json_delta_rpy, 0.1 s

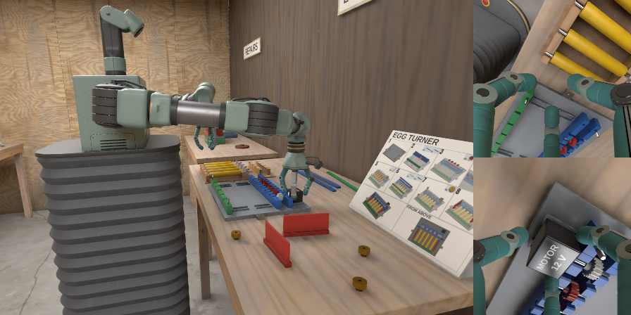R 593 -93 45, 0 0 -100, -100 -1 0, 59, tips 0 -37 147, 33 19 147, -33 19 147. L 340 301 163, 0 0 -100, 47 88 0, 39, tips 0 27 146, 24 -14 147, -24 -14 146. Base. Camera 171 -1009 387, 22 95 -21, 97 -23 -2

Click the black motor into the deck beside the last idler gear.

{"right": {"position": {"x": 0.1, "y": -0.1, "z": 7.0}, "grip": 0.40, "thumb": {"thumb_x": 0.0, "thumb_y": 0.9, "thumb_z": 0.0}}}
